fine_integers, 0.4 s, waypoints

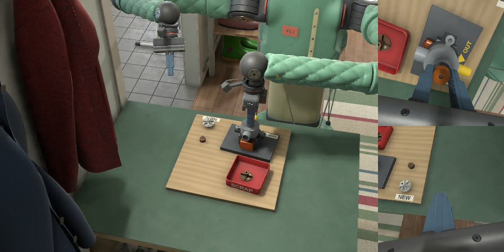R 573 -437 1002, 64 18 -74, 28 -96 0, 0. L 710 -123 967, 0 0 -100, -100 -2 0, 24. Base. Camera 1878 28 2052, -69 -22 -69, -26 97 -5
57341,-43721,100171,-28172,-3974,-10772,0,71038,-12291,96714,22377,-22022,50,2446,0,0,0

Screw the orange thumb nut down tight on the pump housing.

57329,-43691,100197,-28171,-3977,-10771,2,71006,-12249,96659,10922,-29432,4,1652,-15,5,1
